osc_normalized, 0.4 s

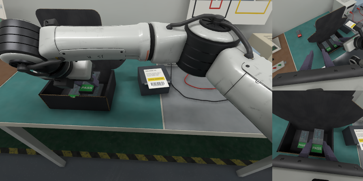R 513 111 95, 55 -11 -83, -19 -98 0, 47. L 512 323 267, 47 -32 -82, -56 -83 0, 38. Base. Head -8 46. Camera 150 -11 410, 69 -10 -72, -14 -99 0

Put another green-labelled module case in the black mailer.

[0.047, -0.012, -0.309, 0.000, 0.000, 0.000, 0.46, 0.000, 0.000, 0.000, 0.000, 0.000, 0.000, 0.41, 0.000, 0.000, 0.000, 0.000, 0.000]
